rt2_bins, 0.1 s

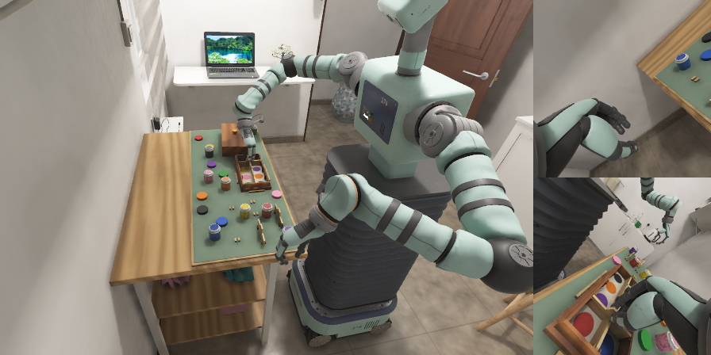R 440 -225 55, 2 8 -100, -2 100 8, 0, tips 13 32 105, 21 45 105, 6 45 106. L 439 330 147, 1 -1 -100, -98 -19 -1, 21, tips 13 -23 105, 20 -56 106, 5 -56 105. Base. Camera 617 730 695, -20 -77 -60, -98 21 6

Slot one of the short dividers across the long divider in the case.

0 128 128 128 128 128 128 252 128 126 128 128 129 128 128 129 128 125 109 128 126 126 125 190 128 128 128 128 128 128 128 128 128 128 128 128
